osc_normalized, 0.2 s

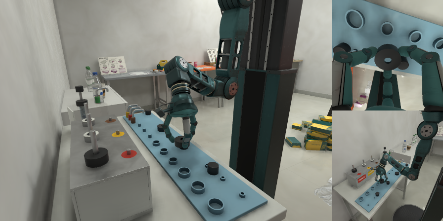R 372 105 79, 0 0 -100, -25 -97 0, 46, tips 0 -31 152, 27 16 152, -27 16 152. Base. Camera 661 612 376, -40 -86 -31, -90 43 -4

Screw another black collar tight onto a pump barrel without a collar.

[0.229, -0.037, 0.160, 0.002, -0.002, -0.021, 0.58, 0.000, 0.000, 0.000, 0.000, 0.000, 0.000, 0.000, 0.000, 0.000, 0.000, 0.000, 0.000]
